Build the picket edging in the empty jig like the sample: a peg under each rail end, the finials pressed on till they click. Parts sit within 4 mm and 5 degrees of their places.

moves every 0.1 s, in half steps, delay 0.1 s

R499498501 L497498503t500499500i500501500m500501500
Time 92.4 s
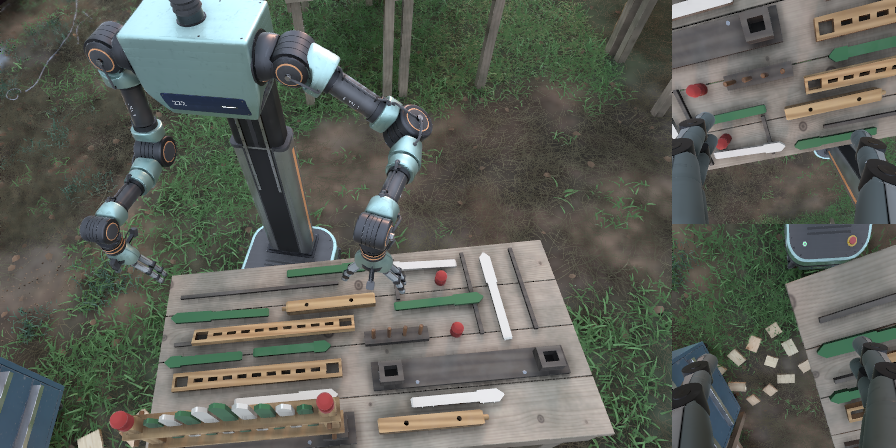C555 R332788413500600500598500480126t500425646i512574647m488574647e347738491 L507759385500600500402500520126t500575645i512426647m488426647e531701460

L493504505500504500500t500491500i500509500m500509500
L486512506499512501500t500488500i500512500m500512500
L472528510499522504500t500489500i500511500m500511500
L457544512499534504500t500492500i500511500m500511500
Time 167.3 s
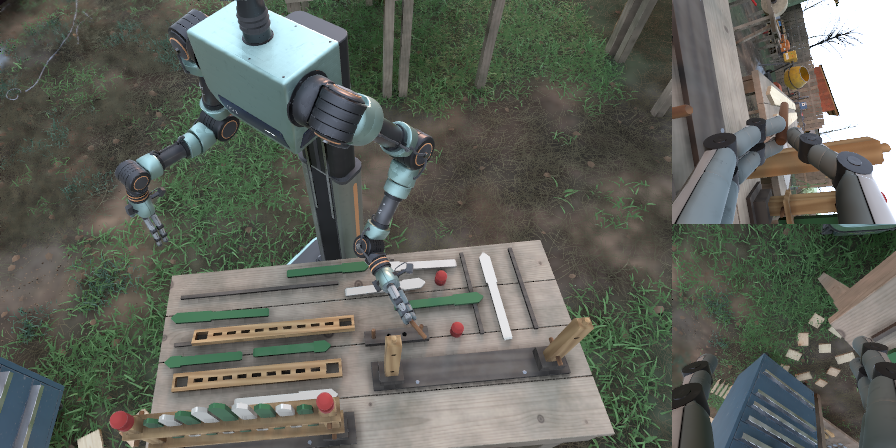C555 R329785452477597494576514437126t500425646i512574647m488574647e392738517 L527789371536509407466409478001t500511645i512493646m488493646e534719461

L459542503525538439500
L459544503521536444500
L463544502519534447500
L470540500516528455500
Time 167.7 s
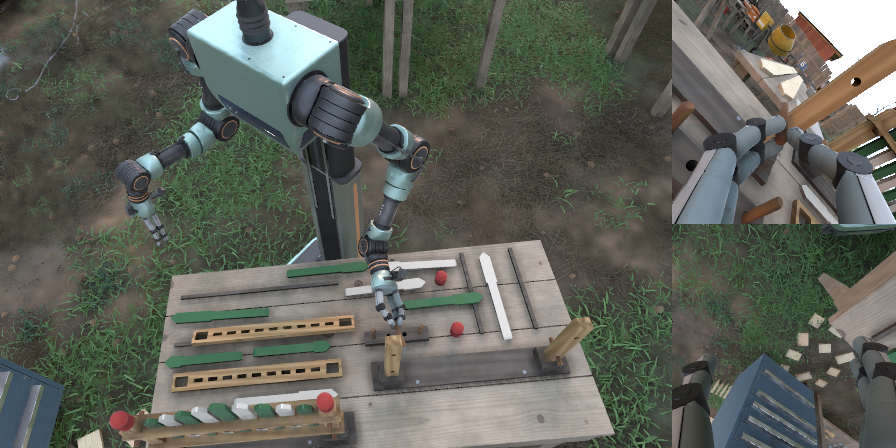C555 R329785452477597494576514437126t500425646i512574647m488574647e392738517 L518799372515513402426436480001t500511645i512493646m488493646e531721460

L479534497511522467500
L485528492507514477500
L494520489504508487500
L498510490501504496500
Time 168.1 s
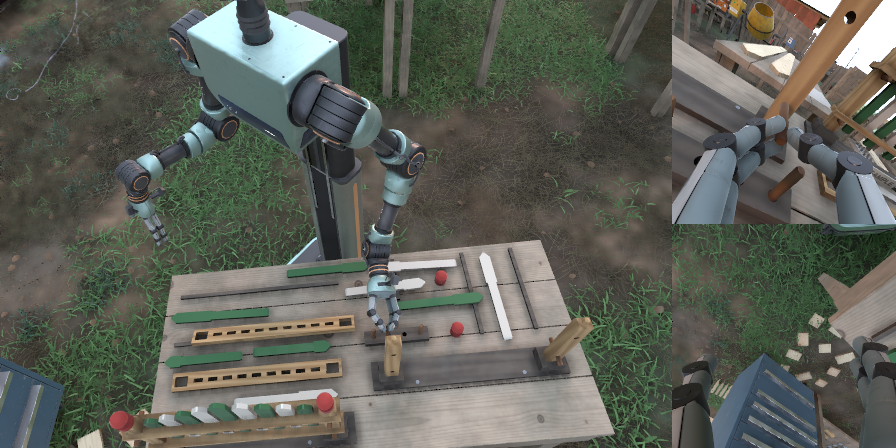C555 R329785452477597494576514437126t500425646i512574647m488574647e392738517 L514805370507517402414452486001t500511645i512493646m488493646e530724457

L500504497
hold
hold
L503502497501504499500
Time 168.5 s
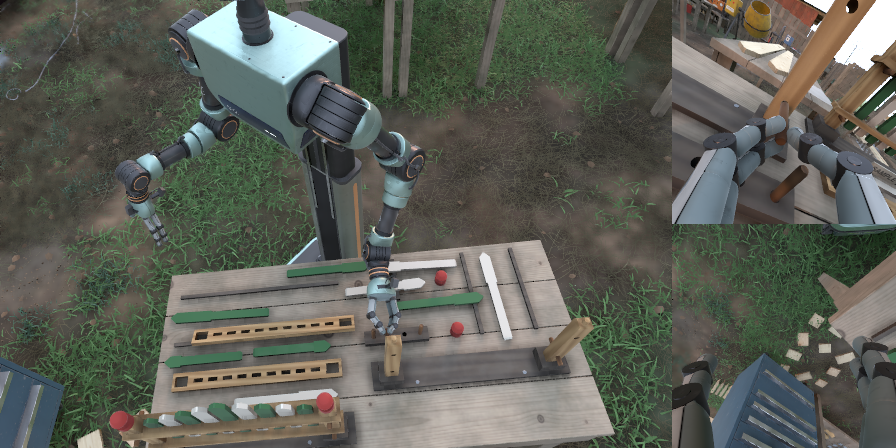C555 R329785452477597494576514437126t500425646i512574647m488574647e392738517 L514806370506517402413452486001t500511645i512493646m488493646e529724456

L505508494501508499500
L505506488501508499500
L502502486
L502498486
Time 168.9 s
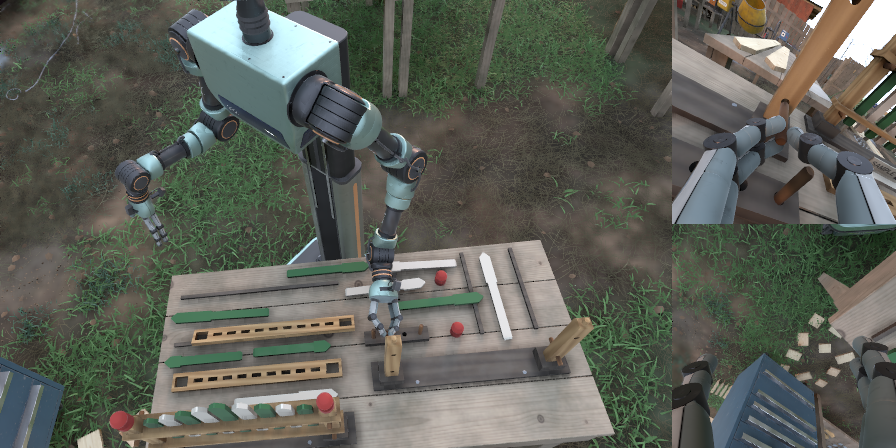C555 R329785452477597494576514437126t500425646i512574647m488574647e392738517 L515807367502518402412453490001t500511645i512493646m488493646e530725454

L501498487
L501498487
L501500487
L501500493
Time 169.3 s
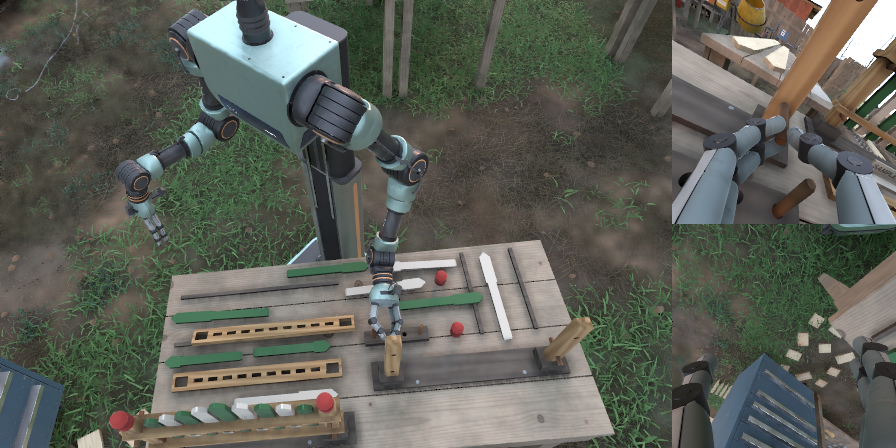C555 R329785452477597494576514437126t500425646i512574647m488574647e392738517 L515807365502518402412453490001t500511645i512493646m488493646e531725453

hold
hold
hold
L501498493
L503498481501500501500
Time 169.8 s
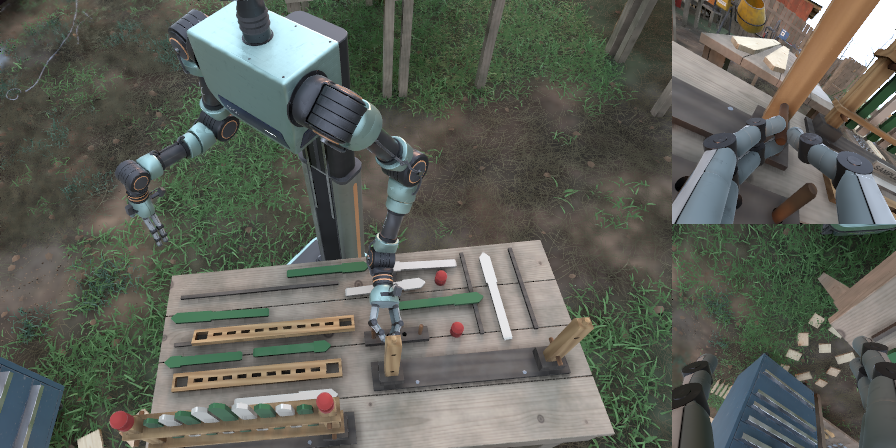C555 R329785452477597494576514437126t500425646i512574647m488574647e392738517 L515807364502518402412453490000t500511645i512493646m488493646e531725452

L504500466
L504500457
L504500460
L503498470
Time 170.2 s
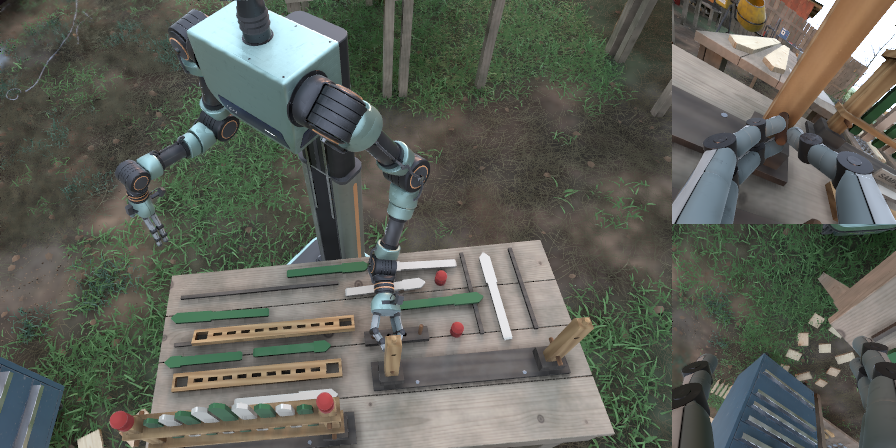C555 R329785452477597494576514437126t500425646i512574647m488574647e392738517 L516807356502518402413453490000t500511645i512493646m488493646e531726447

L502498480
L501498490
L501498496
hold
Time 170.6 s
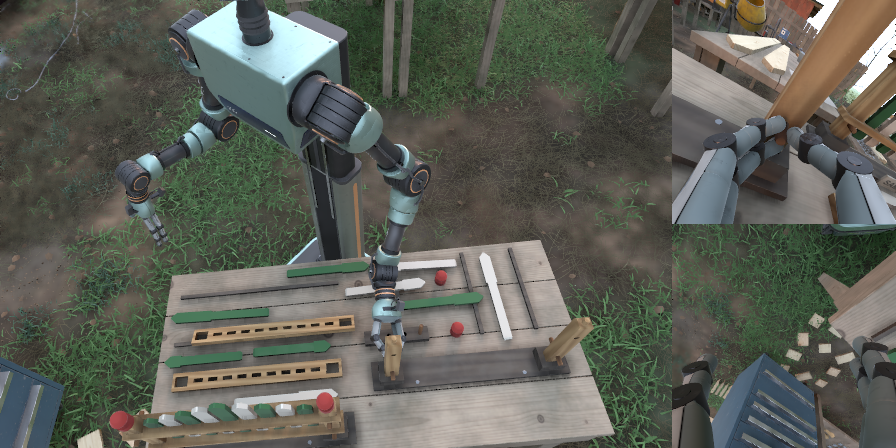C555 R329785452477597494576514437126t500425646i512574647m488574647e392738517 L516807353502518402412453490000t500511645i512493646m488493646e532727445

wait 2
Lt500499499i500500499m500500499
Lt500512501i500487501m500487501
Lt500524501i500477501m500478501
Lt500529501i500473501m500474501
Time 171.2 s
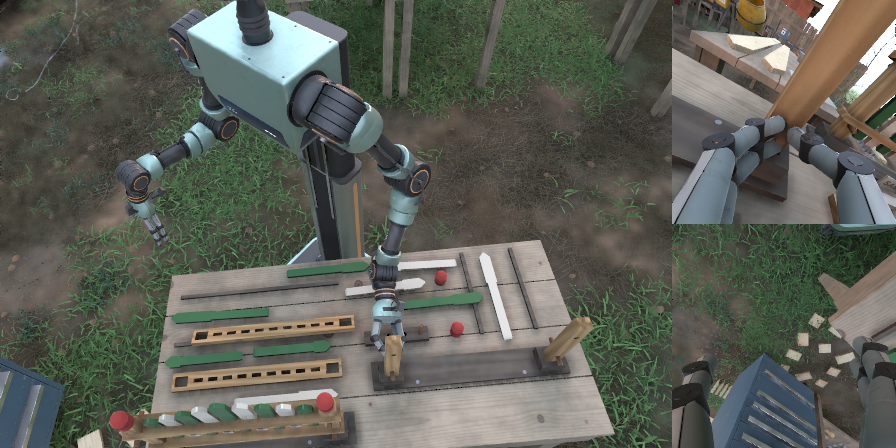C555 R329785452477597494576514437126t500425646i512574647m488574647e392738517 L516807353502518402413453490012t500516645i512487646m488487647e532727445

Li500476500m500477500
hold
hold
hold
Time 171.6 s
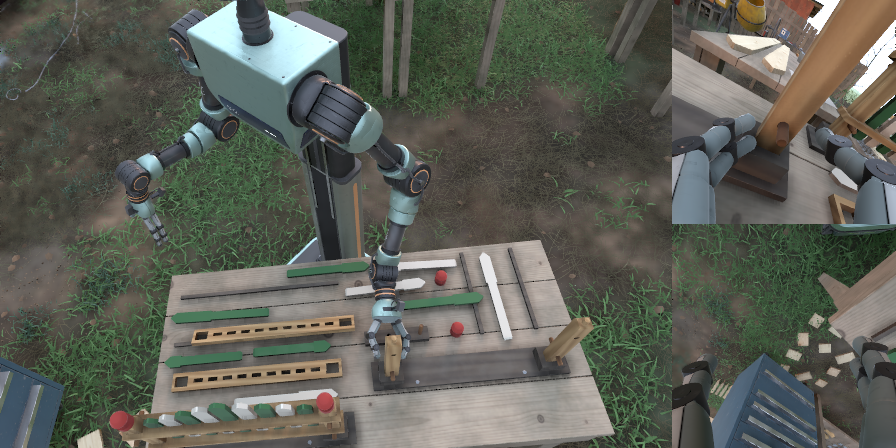C555 R329785452477597494576514437126t500425646i512574647m488574647e392738517 L516807353502518402413453490062t500541646i512461647m488462647e532727445

hold
hold
L499500504
L499500510
L500498521
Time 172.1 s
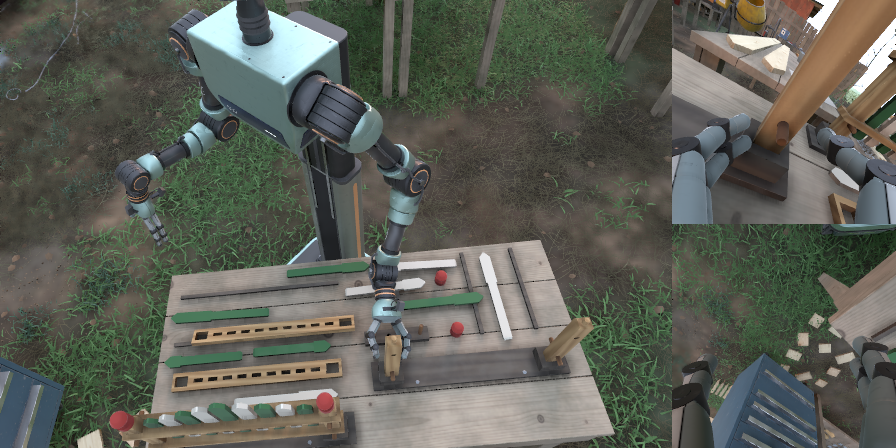C555 R329785452477597494576514437126t500425646i512574647m488574647e392738517 L516807354502518402413453490064t500541646i512460647m488460647e531727445

L499498531
L495492541496498504500
L490478547492494512500
L485456538486484525500
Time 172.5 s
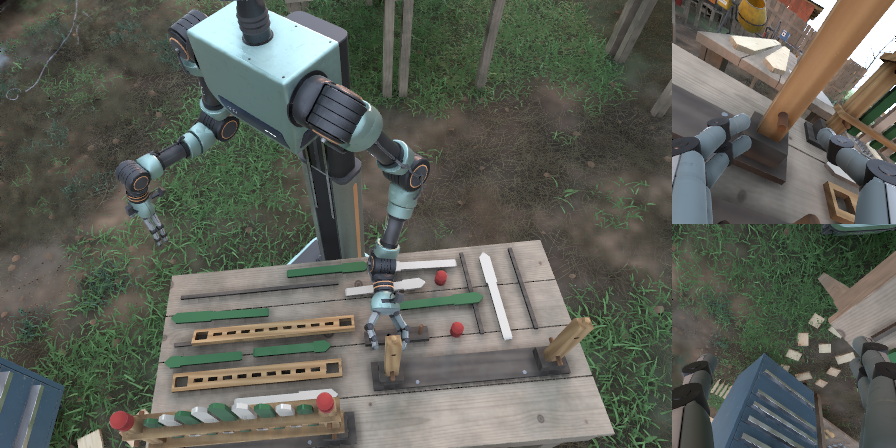C555 R329785452477597494576514437126t500425646i512574647m488574647e392738517 L515805361503516401415449489064t500541646i512460647m488460647e531725451

L481432518478472542500
L482424500473464554500
L490428491473460559500
L494442486475460561500
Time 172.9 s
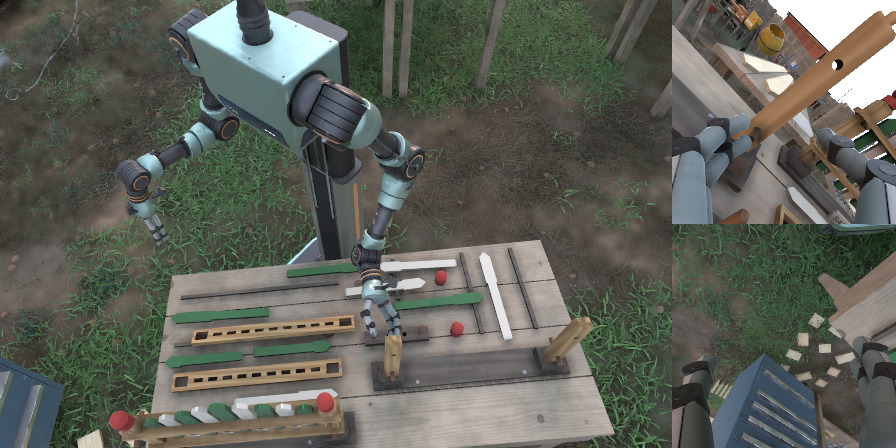C555 R329785452477597494576514437126t500425646i512574647m488574647e392738517 L512791363523504403441421482064t500541646i512460647m488460647e528725457

L496454486476460562500
L497468489476462562500
L497478492478462563500
L493490493478462563500
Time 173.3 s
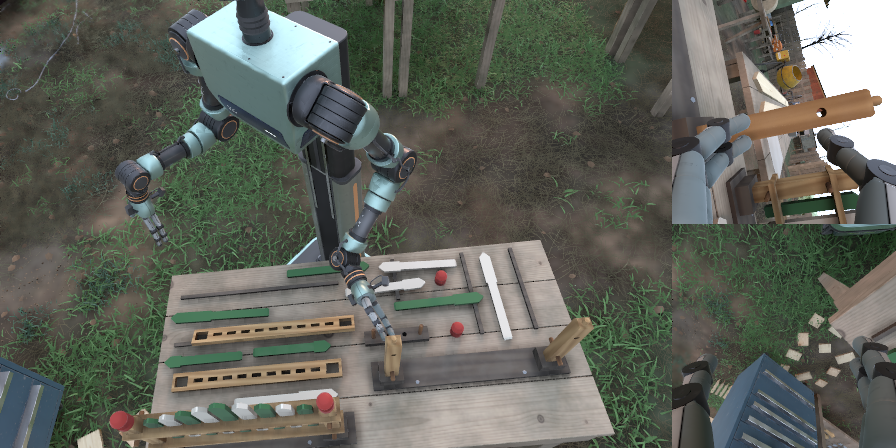C555 R329785452477597494576514437126t500425646i512574647m488574647e392738517 L512784361547506412487402487064t500541646i512460647m488460647e523728457

L488500492480462563500
L483510492480464563500
L477516493480464563500
L470522492482462565500
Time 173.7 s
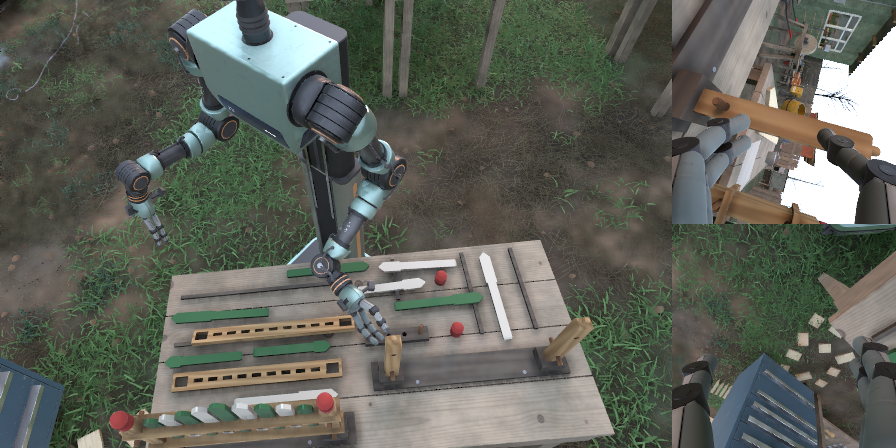C555 R329785452477597494576514437126t500425646i512574647m488574647e392738517 L509786359564520426534406504064t500541646i512460647m488460647e515732454

L461528489482462565500
L453530490483462563500
L444534490483462563500
L436536488486460563500
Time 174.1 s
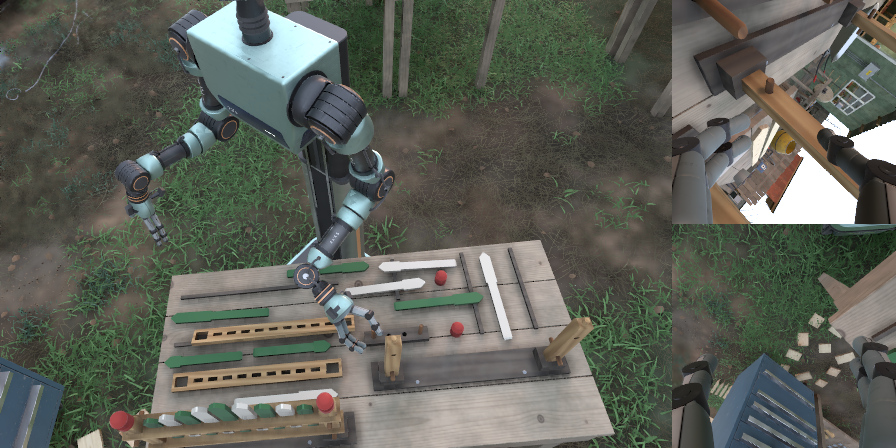C555 R329785452477597494576514437126t500425646i512574647m488574647e392738517 L499793357568543441569434530064t500541646i512460647m488460647e507736447

L430538488487460562500
L419538486489456563500
L411536485490454561500
L403532482492454560500
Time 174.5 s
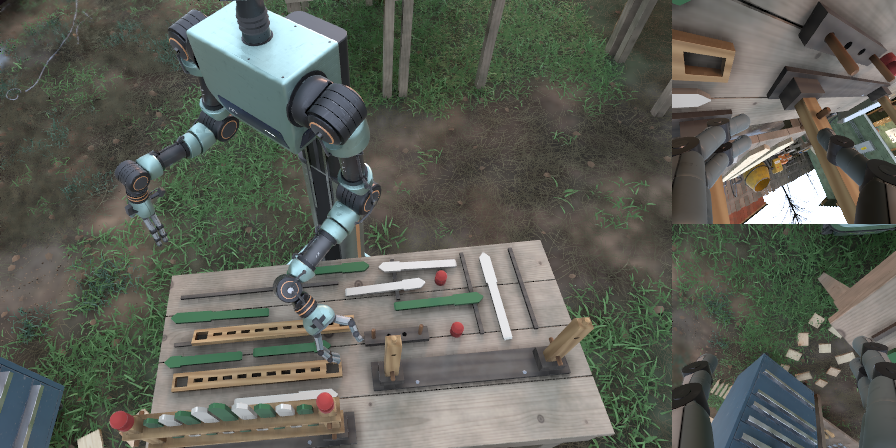C555 R329785452477597494576514437126t500425646i512574647m488574647e392738517 L482802355559567456576470557064t500541646i512460647m488460647e497739438

L397530482494452560500
L392526483497450560500
L387520482500448557500
L380514480504446555500
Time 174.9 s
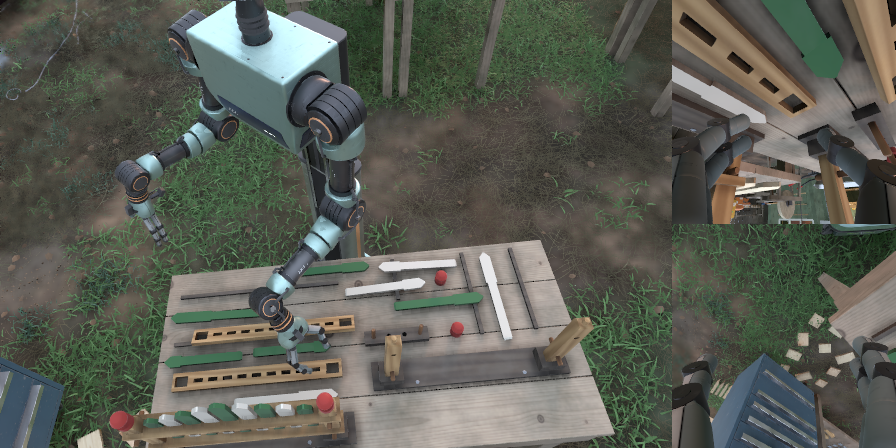C555 R329785452477597494576514437126t500425646i512574647m488574647e392738517 L458808351540588472557501582064t500541646i512460647m488460647e486739426

L377510481507444552500
L380506480510442549500
L392502483512446543500
L404500484512452538500
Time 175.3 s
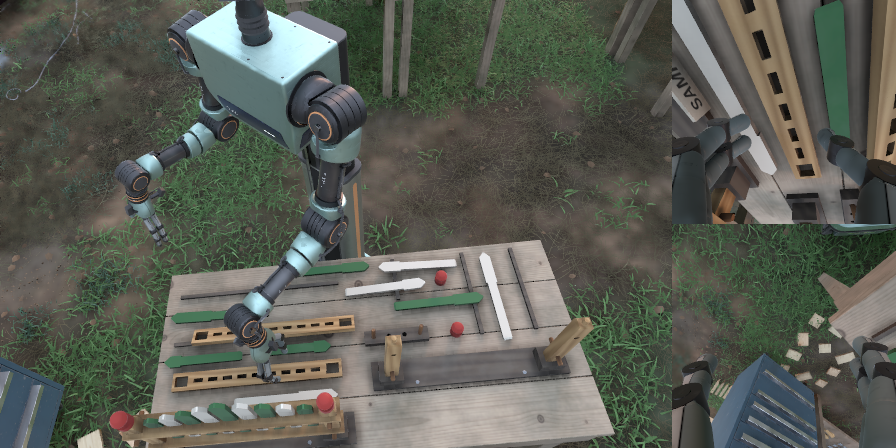C555 R329785452477597494576514437126t500425646i512574647m488574647e392738517 L436810348518598488522508597064t500541646i512460647m488460647e478737416

L421504486513458531500
L450508493511470521500
L474512496505484513500
L490510499502494507500
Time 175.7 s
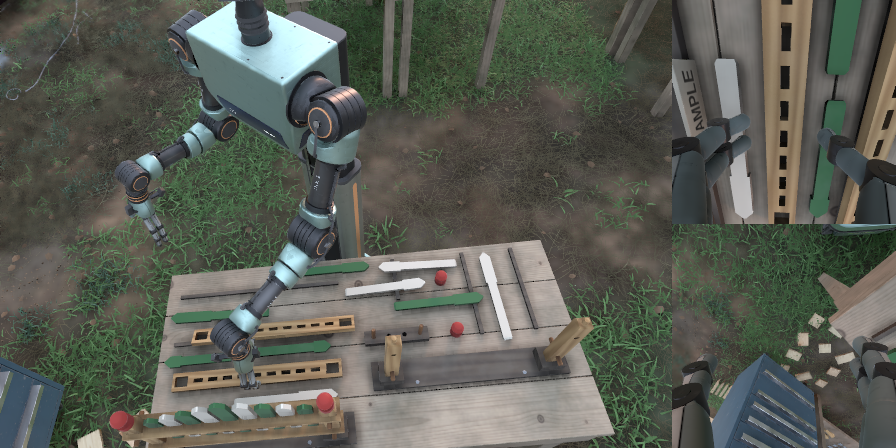C555 R329785452477597494576514437126t500425646i512574647m488574647e392738517 L420812346501600499494501600064t500541646i512460647m488460647e470732405

L499504501500498503500
hold
hold
L501508501
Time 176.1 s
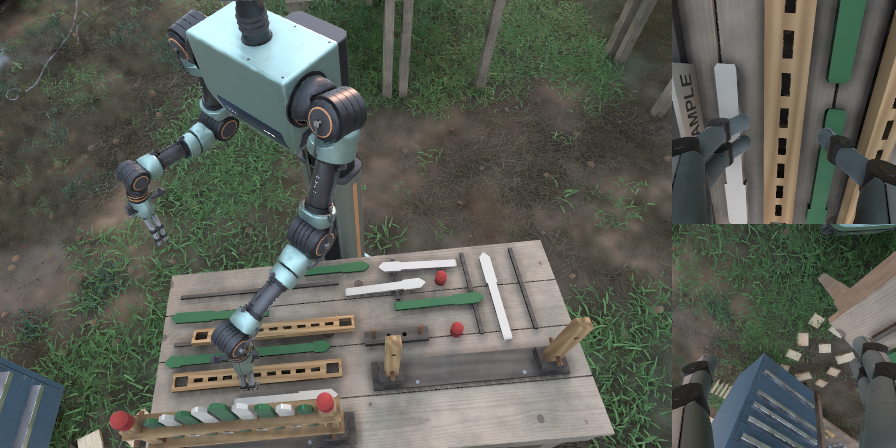C555 R329785452477597494576514437126t500425646i512574647m488574647e392738517 L420813346500600499493501600064t500541646i512460647m488460647e470732404

L501522501501500499500
L500536500
L501546499
L503542500
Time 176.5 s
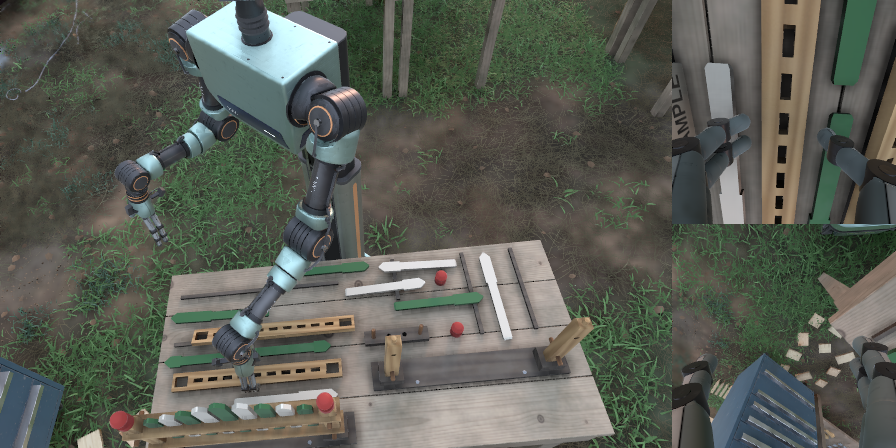C555 R329785452477597494576514437126t500425646i512574647m488574647e392738517 L420820345500600500493500600064t500541646i512460647m488460647e467730401

L501530501
L501518501
L503512503
L501504501
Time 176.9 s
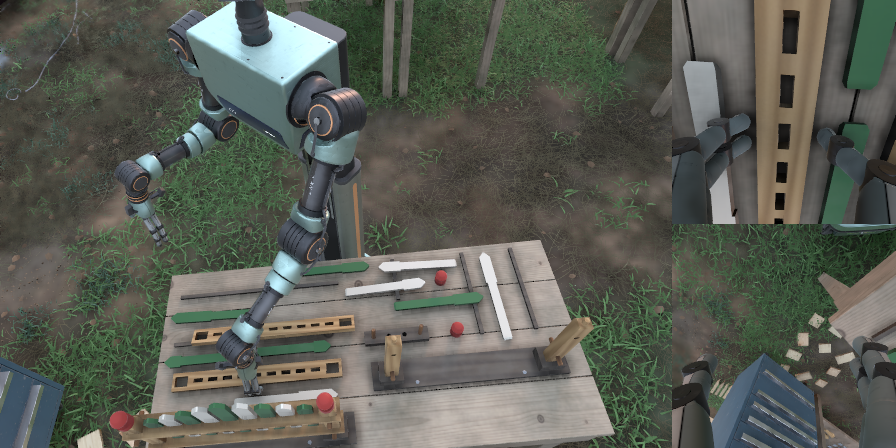C555 R329785452477597494576514437126t500425646i512574647m488574647e392738517 L420825345500600499493501600064t500541646i512460647m488460647e465728399

Lm500499500
hold
hold
Lt500492500i500508500m500508500
Lt500488500i500512500m500512500
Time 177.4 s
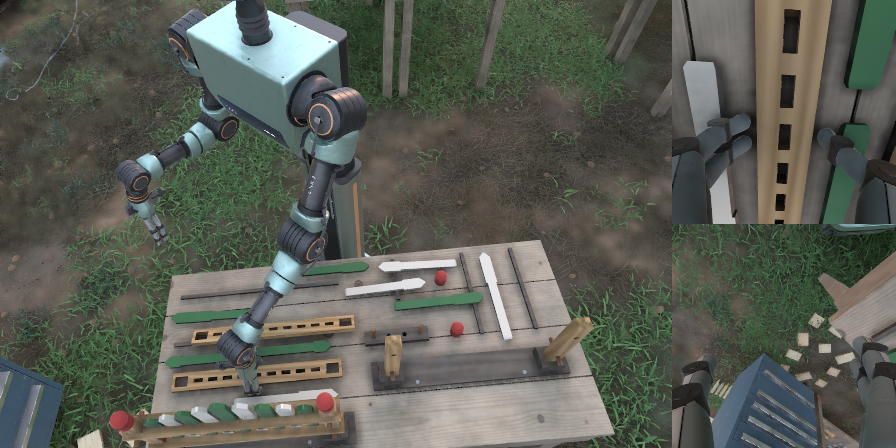C555 R329785452477597494576514437126t500425646i512574647m488574647e392738517 L420825345500600499493501600063t500541646i512461647m488461647e465728399

Lm500511500
Lt500488498i500509499m500509499
Lt500477493i500515496m500516496
Lt500470489i500521493m500522493
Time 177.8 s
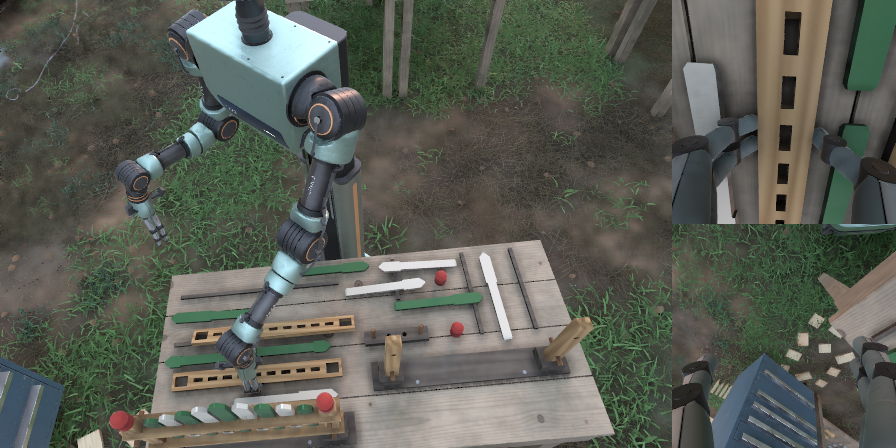C555 R329785452477597494576514437126t500425646i512574647m488574647e392738517 L419825345500600499493501600047t500533645i512469647m488469647e465728398

L503498503t500473491i500520494m500520494
L504492504t500473491i500521494m500522494
L503484503i500521495
L500472500t500474492i500520495m500521495
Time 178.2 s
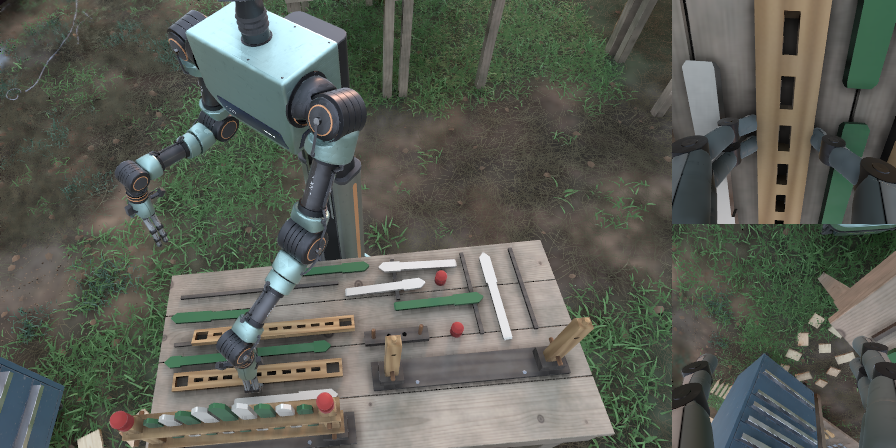C555 R329785452477597494576514437126t500425646i512574647m488574647e392738517 L420824345500600499493501600046t500532645i512469646m488469646e466729400

L503460503t500475492
L504450504
L512440511i500519495m500520495
L521436522t500476493
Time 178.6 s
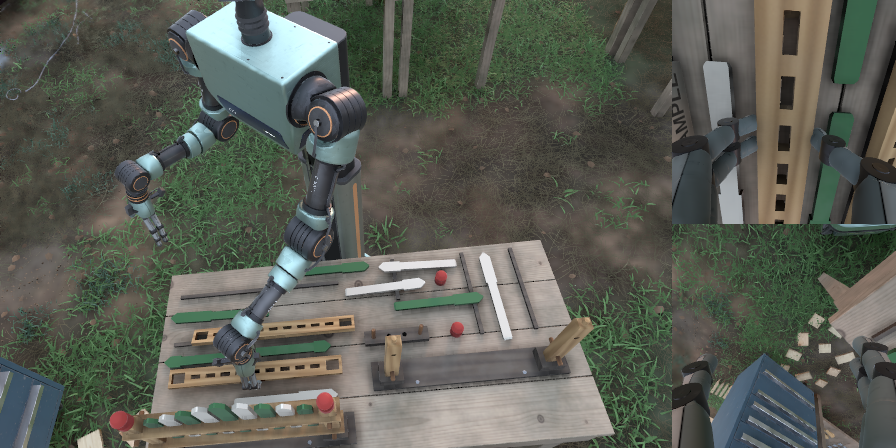C555 R329785452477597494576514437126t500425646i512574647m488574647e392738517 L420814346500600499493501600046t500532645i512469646m488469647e470732404

L531436534
L539438543
L544436550
L547432553
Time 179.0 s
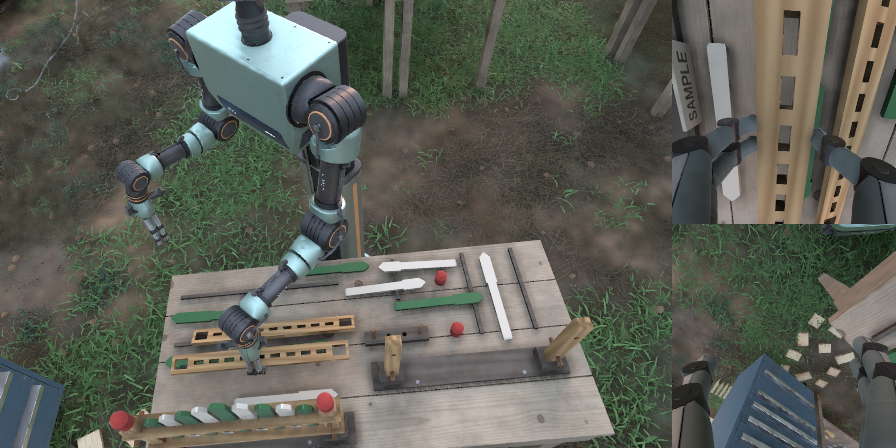C555 R329785452477597494576514437126t500425646i512574647m488574647e392738517 L428802355500600499493501600046t500532645i512469646m488469647e480737415

L547428553
L544432550
L539438546
L533446541
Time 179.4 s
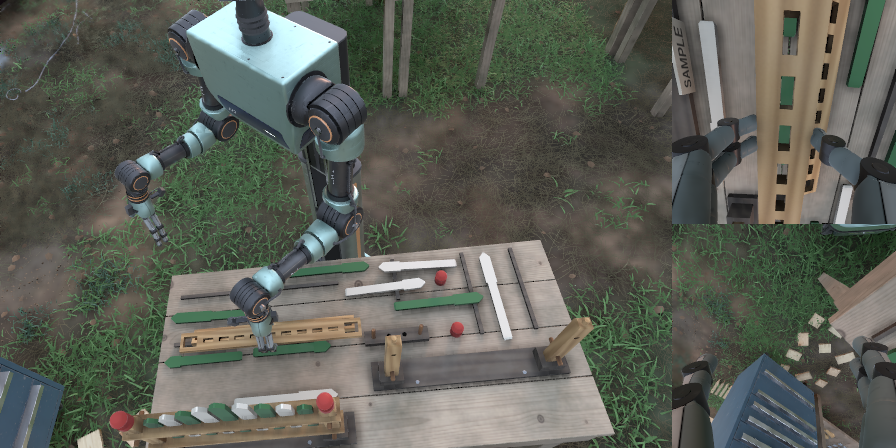C555 R329785452477597494576514437126t500425646i512574647m488574647e392738517 L437788365500600499493501600046t500532645i512469646m488469647e489739425

L524462530
L517472520
L511484512
L506492505
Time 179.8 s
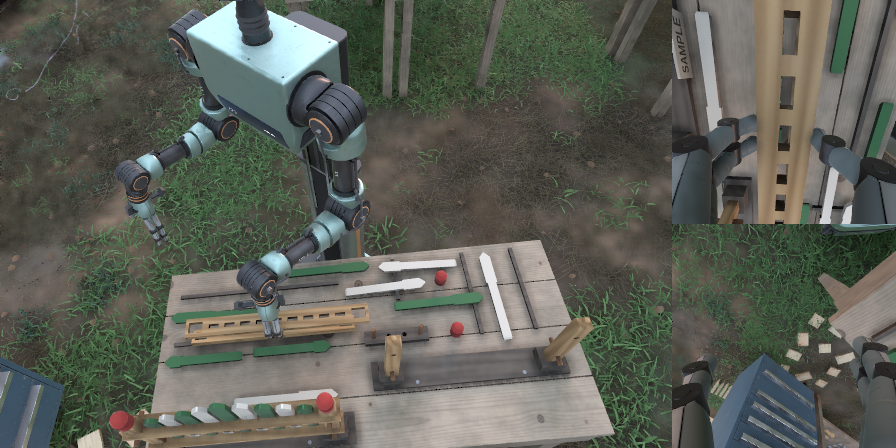C555 R329785452477597494576514437126t500425646i512574647m488574647e392738517 L441782370500600499493501600046t500532645i512469646m488469647e492739429

hold
hold
hold
B500500503
B500500513
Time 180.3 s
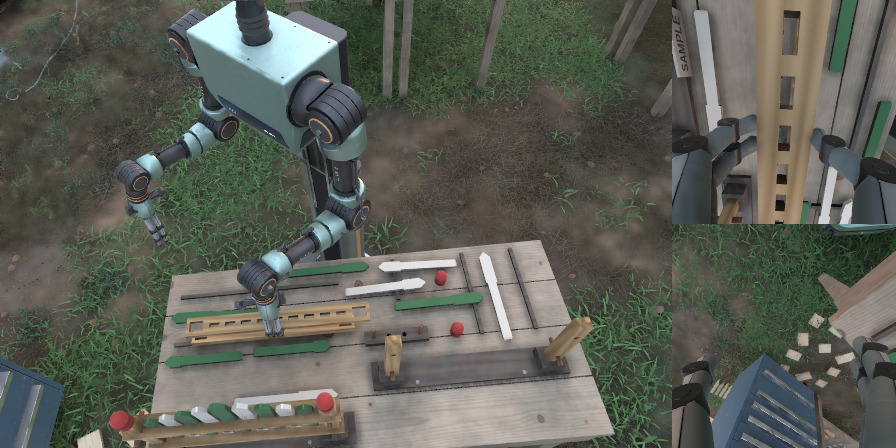C555 R329785452477597494576514437126t500425646i512574647m488574647e392738517 L441781370500600499493501600046t500532645i512469646m488469647e493739429

B500500528
B500500543
B500500554
B500500565
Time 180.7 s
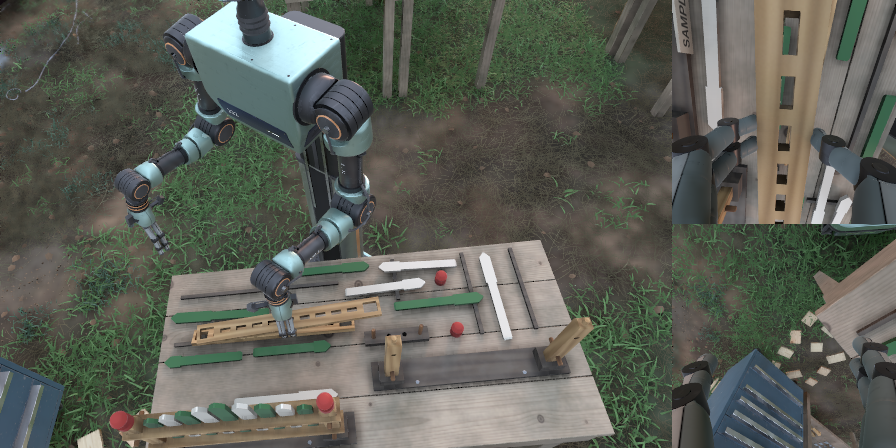C555 R332785440477597492582514444126t500425646i512574647m488574647e390738513 L451781369500600499484501599046t500532645i512469646m488469647e496739431

B500500572
L501498501 B499500576
B499500576
B500500571
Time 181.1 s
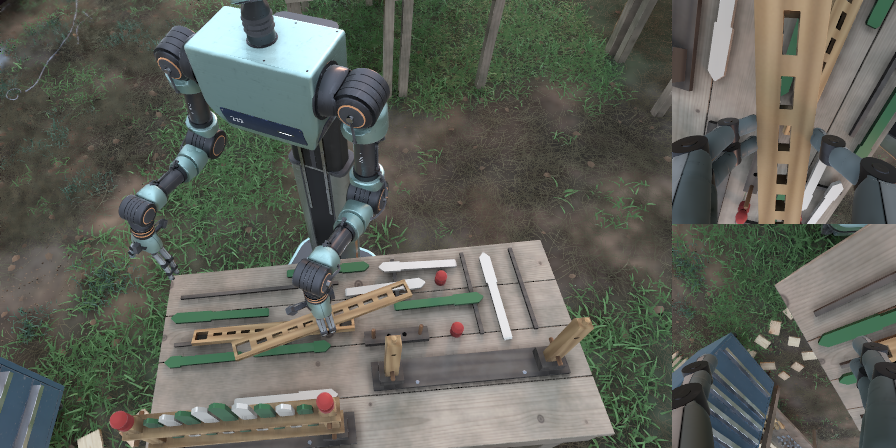C555 R344785415480597487591514462126t500425646i512574647m488574647e385738498 L475782370500600500463500593046t500532645i512469646m488469647e506739440

B500500565
B500500558
B500500545
B500500531
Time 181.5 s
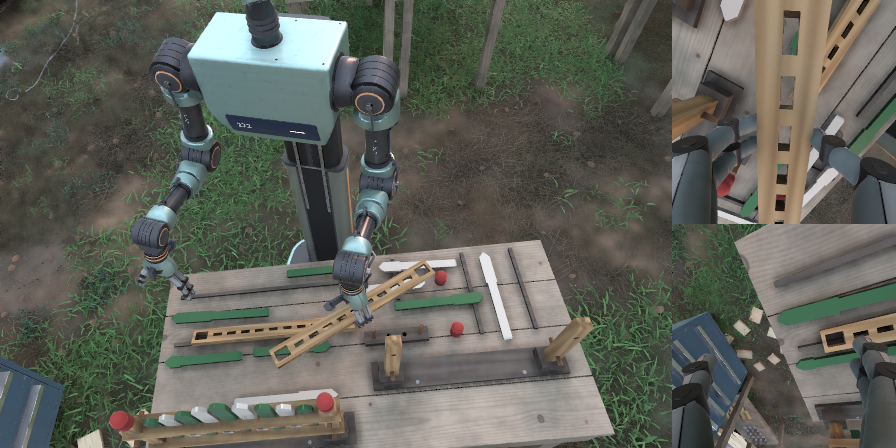C555 R360785394482597483597514481126t500425646i512574647m488574647e384738482 L497782376500600500446500584046t500532645i512469646m488469647e514739452

B500500517
hold
hold
L501498501 B500500500
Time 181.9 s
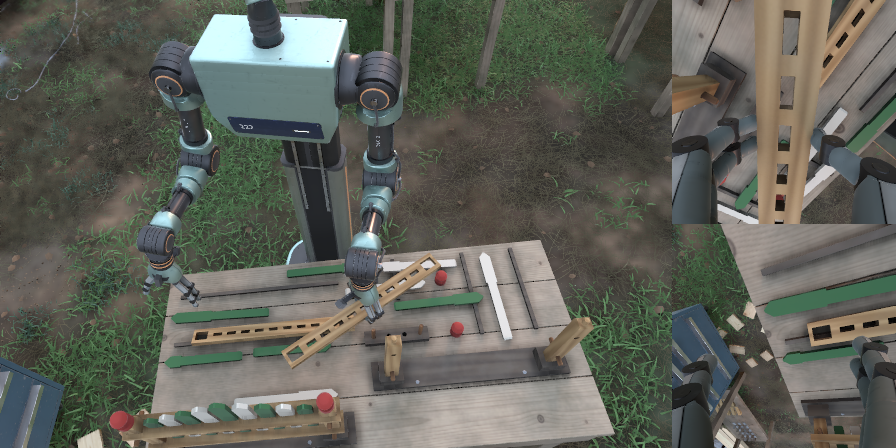C555 R362785391483597483598514484126t500425646i512574647m488574647e384738480 L500782377500600500443501582046t500532645i512469646m488469647e515739454

L513496501499504499500
L528492499499510499500
L548486495500518497500
L568480491500524494500
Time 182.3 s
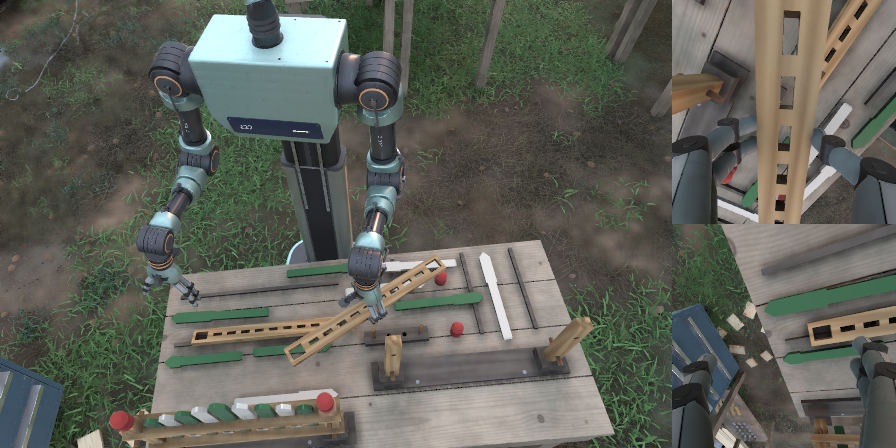C555 R362785391483597483598514484126t500425646i512574647m488574647e384738480 L505780376502600499449502586046t500532645i512469646m488469647e521739453

L584470487500530494500
L596460487501536493500
L603448485505540491500
L604440484508540491500
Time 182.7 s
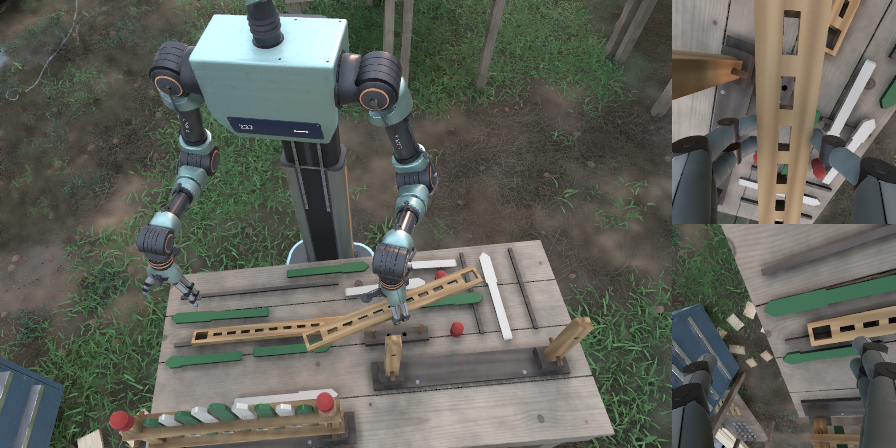C555 R362785391483597483598514484126t500425646i512574647m488574647e384738480 L525773373507600499472502596046t500532645i512469646m488469647e546732447

L601432481509536490500
L600424479511532491500
L597420477512526492500
L594418474511522494500
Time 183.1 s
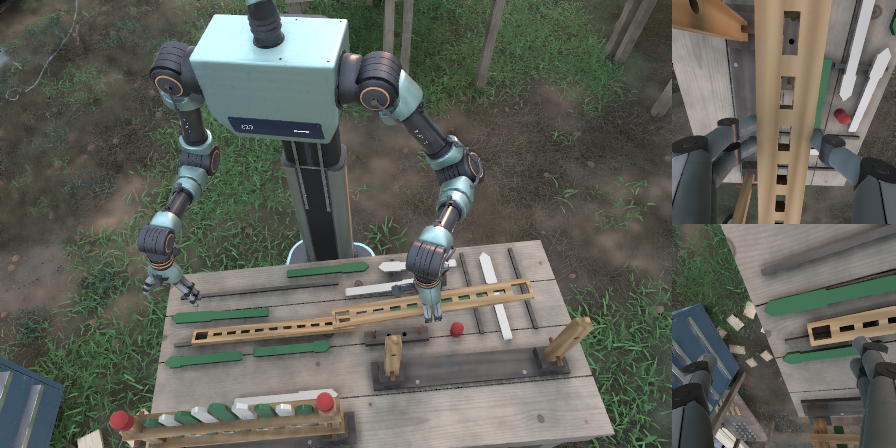C555 R362785391483597483598514484126t500425646i512574647m488574647e384738480 L546758368513599505496496600046t500532645i512469646m488469647e568714438

L589416467508514500500
L586416462504506504500
L580428454496496510500
L571446448492490515500
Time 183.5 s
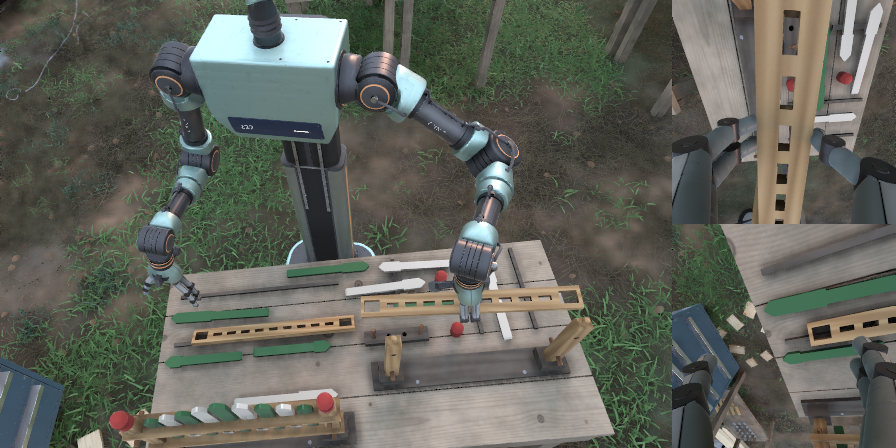C555 R362785391483597483598514484126t500425646i512574647m488574647e384738480 L564742360511599507501493600046t500532645i512469646m488469647e581695431

L556474451488486516500
L537500456488486513500
L521514471490490508500
L506518484
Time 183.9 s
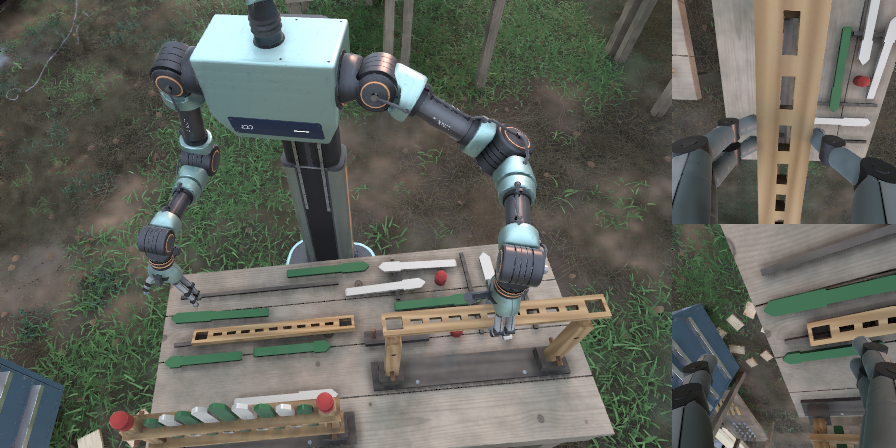C555 R363785391483597483598514484126t500425646i512574647m488574647e384738480 L573741350500600501493499600046t500532645i512469646m488469647e581692428

L500510497497498500500
hold
L499496504
hold
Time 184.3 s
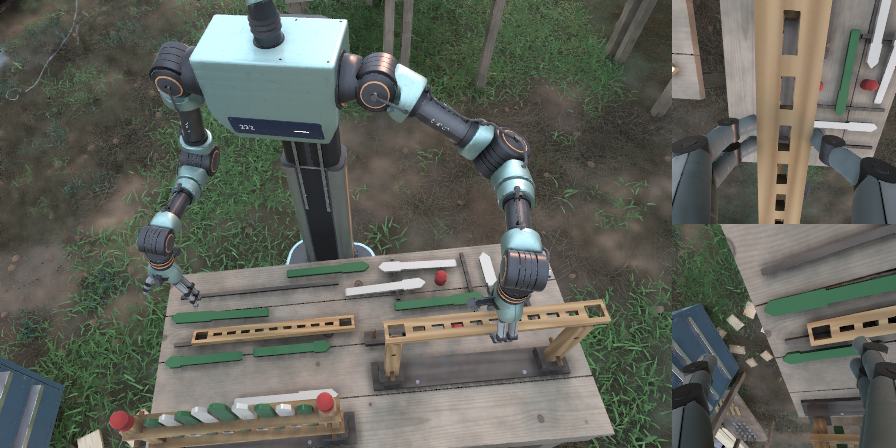C555 R362785391483597483598514484126t500425646i512574647m488574647e384738480 L573742349500600500492500600046t500532645i512469646m488469647e581693428

hold
hold
L496496502t500477493m500520494
hold
L496494504
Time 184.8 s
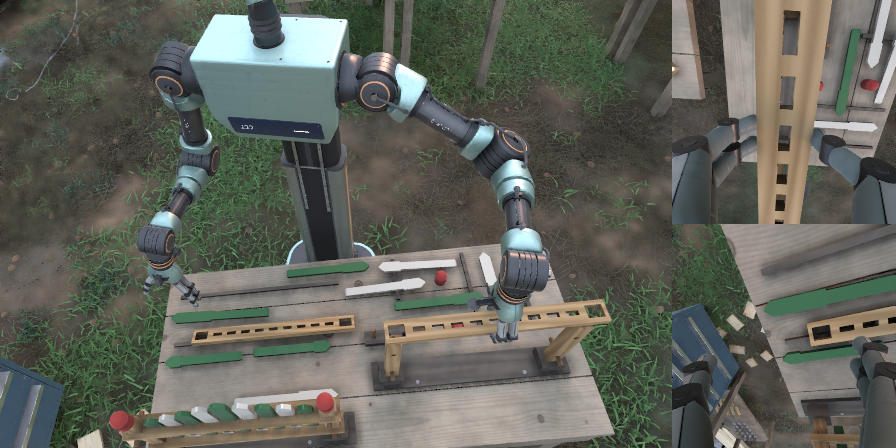C555 R362785391483597483598514484126t500425646i512574647m488574647e384738480 L573743349500600500492500600046t500532645i512469646m488469646e581693428

hold
hold
hold
L496506499
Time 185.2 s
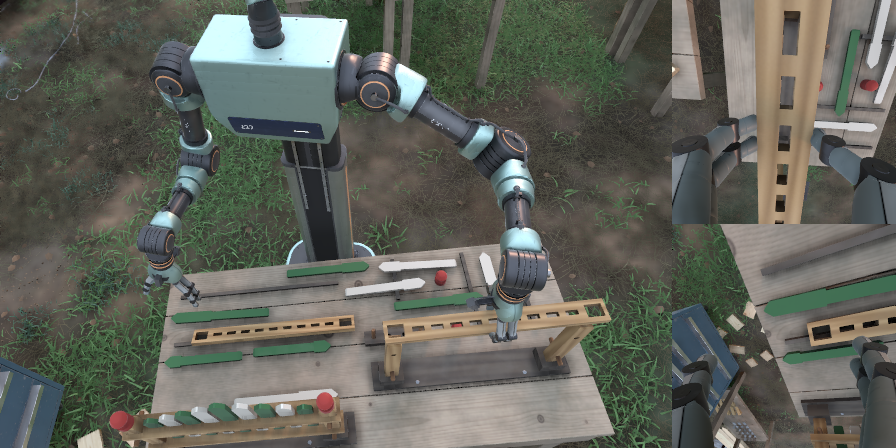C555 R362785391483597483598514484126t500425646i512574647m488574647e384738480 L573742349500600500492500600046t500532645i512469646m488469646e581693428

L493516496500502500500
L493524496
L496526499
L497522500499500499500
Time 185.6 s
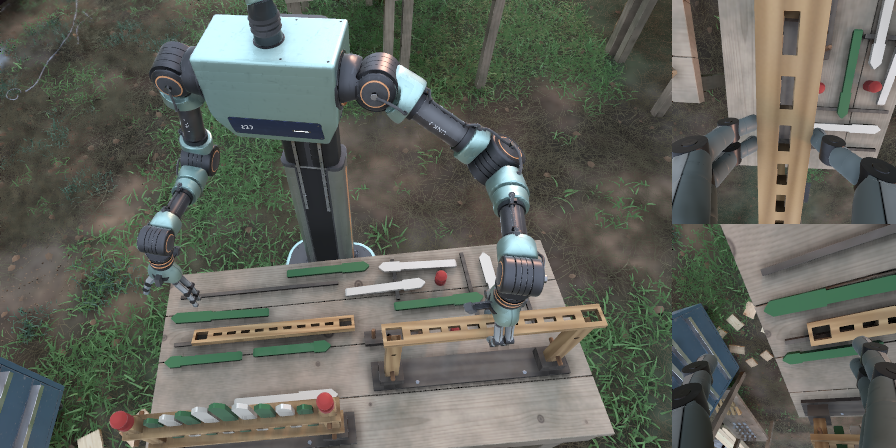C555 R362785391483597483598514484126t500425646i512574647m488574647e384738480 L572747348500600500493500600046t500532645i512469646m488469646e578698427

L497520503
L499518504
L499518504
L497518503
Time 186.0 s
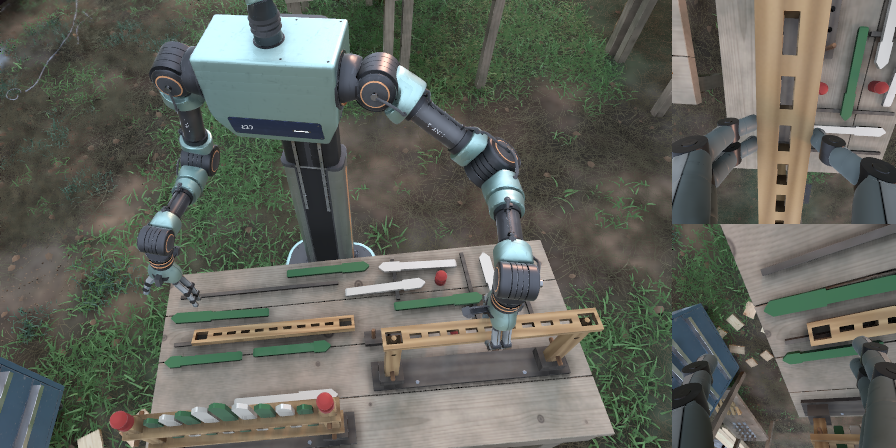C555 R362785391483597483598514484126t500425646i512574647m488574647e384738480 L572752348500600499493501600046t500532645i512469646m488469646e577700428

L497518503
L499522501
L500530503
L499546504
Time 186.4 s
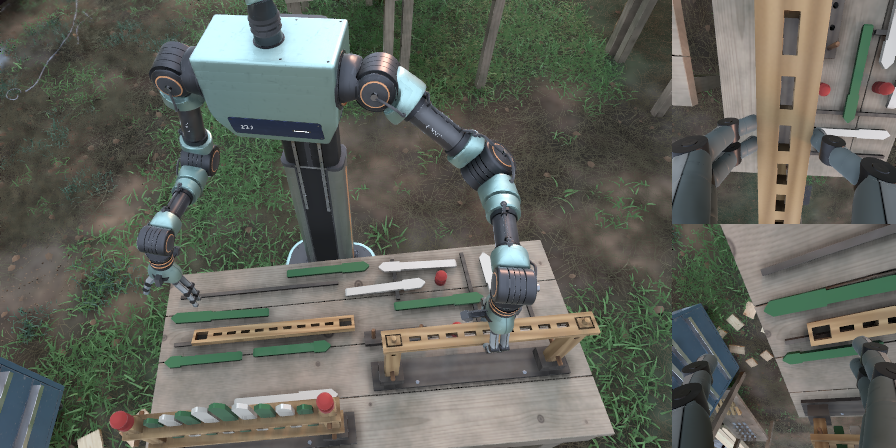C555 R362785391483597483598514484126t500425646i512574647m488574647e384738480 L572758348500600499493501600046t500532645i512469646m488469646e575703428

L497564503
L497580503
L497590503
L497598503
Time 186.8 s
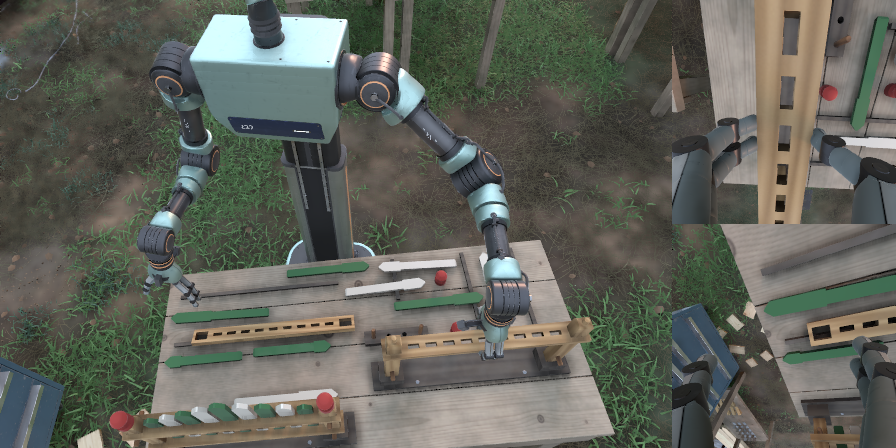C555 R362785391483597483598514484126t500425646i512574647m488574647e384738480 L572774348500600500493501600046t500532645i512469646m488469646e568711428

L497596503
L497592503
L499582504
L500564503
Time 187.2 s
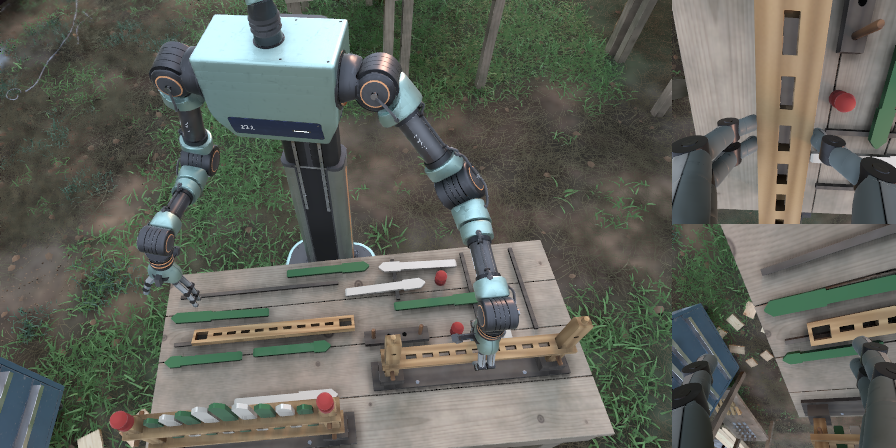C555 R362785391483597483598514484126t500425646i512574647m488574647e384738480 L572792348500600500493500600046t500532645i512469646m488469646e561717426

L499546501
L499526501
L499514504
L499502501
